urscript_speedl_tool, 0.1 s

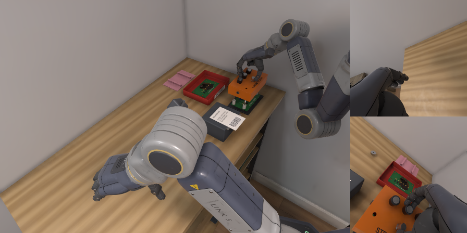R 257 545 750, 0 100 0, -76 0 65, 48, tips 15 15 124, 24 78 125, 6 78 125, -10 43 56, -22 42 51. L -123 420 212, 0 100 0, 96 0 -27, 96, tips 15 12 123, 21 -106 124, 4 -106 125, -13 -107 122, -28 -104 102. Base. Camera 697, -6 71 70, 100 9 0

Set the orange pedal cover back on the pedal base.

speedl(in_tool([-0.045, -0.007, 0.035, 0.00, 0.00, 0.00]), a=5) # right
rq_move(168) # right
set_thumb([0.000, 0.000, 0.000]) # right
set_index([0.000, 0.000, 0.000]) # right
set_middle([0.000, 0.000, 0.000]) # right
set_ring([0.000, 0.000, 0.000]) # right
set_little([0.000, 0.000, 0.000]) # right
speedl(in_tool([0.004, 0.000, 0.000, 0.00, 0.00, 0.00]), a=5) # left
rq_move(0) # left
set_thumb([0.000, 0.000, 0.000]) # left
set_index([0.000, 0.000, 0.000]) # left
set_middle([0.000, 0.000, 0.000]) # left
set_ring([0.000, 0.000, 0.000]) # left
set_little([0.000, 0.000, 0.000]) # left
set_base([0.000, 0.000, 0.00])
